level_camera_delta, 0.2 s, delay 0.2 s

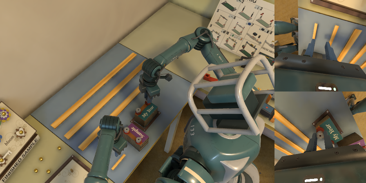R 74 953 702, -1 100 1, 43 1 -90, 22. L -73 970 446, 0 100 0, -80 0 61, 32. Base. Camera 1055, 2 79 61, 100 -3 0

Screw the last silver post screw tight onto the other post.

R500507500500499500494 L500500500500500500500 B500500500
